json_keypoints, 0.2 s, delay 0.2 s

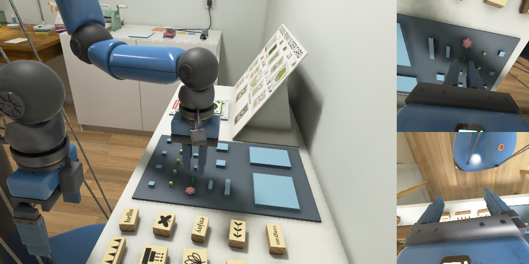R 230 -216 869, -8 0 -100, 0 100 0, 94. L 441 -28 848, 0 0 -100, -100 9 0, 22. Base. Camera 461 -508 1226, -3 86 -52, 100 6 4
{"right": {"points": [240.4, -216.5, 988.8, 230.0, -273.4, 869.3, 230.3, -159.4, 869.3]}, "left": {"points": [440.9, -28.3, 967.7, 420.2, -26.0, 847.7, 461.9, -29.6, 847.7]}, "base": [0.0, 0.0, 0.000]}

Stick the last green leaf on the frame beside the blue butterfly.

{"right": {"points": [240.2, -216.1, 989.1, 229.9, -273.1, 869.5, 230.2, -159.1, 869.5]}, "left": {"points": [439.9, -28.5, 949.1, 419.0, -27.5, 829.1, 460.7, -30.5, 829.1]}, "base": [0.0, 0.1, 0.000]}
